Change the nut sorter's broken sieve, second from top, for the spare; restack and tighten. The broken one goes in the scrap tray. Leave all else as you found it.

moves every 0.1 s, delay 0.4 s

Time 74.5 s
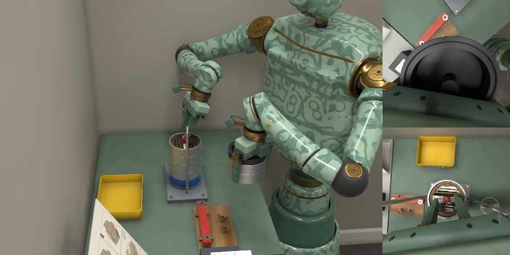C532 R496709584465593487465500594036e498670660 L544704520497600503578501562109e597672473

hold
R500500500500500500464
hold
hold
hold
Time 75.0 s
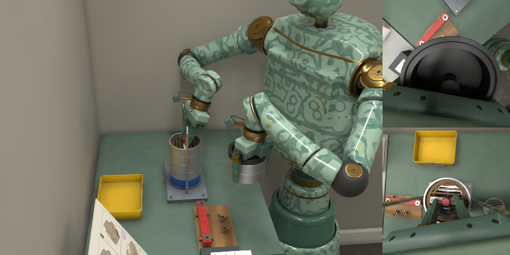C532 R496716583465593487465500594036e500674660 L544704520497600503578501562109e597672473

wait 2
R500489500
R497477499500499500500
R482472495500496500500e493488498
R465476491500493499500e495490499
R453487488500490499500e497496497
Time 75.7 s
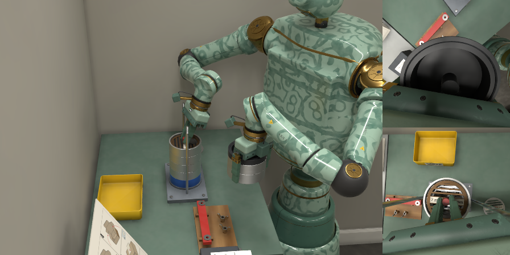C532 R496716583465593487465500594016e500674660 L544704520497600503578500562109e597672473

R448499487500489500500e500503494
R448512486500489501500
R451521486500490501500
R455530487500490501500
R459536487499489501500
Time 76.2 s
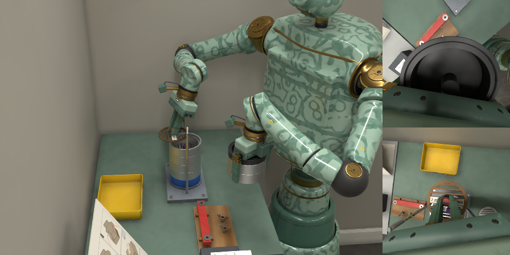C532 R480706579468593483454500589016e497670658 L544704520497600503578501562109e597672473

R464542488499489501500
R469545489499489502500
R473547489499489502500
R476547490500490502500
R481539492500492502500
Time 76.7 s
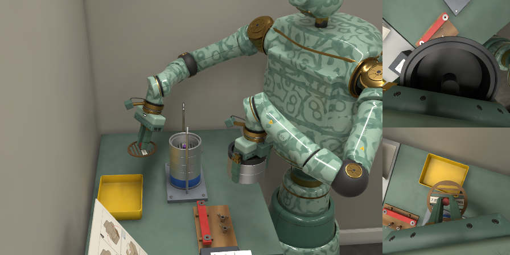C532 R455721572473594477438501578016e499677649 L544704520497600503578501562109e597672473

R488529494500494501500
R494515497
R499505499500499501500
hold
hold
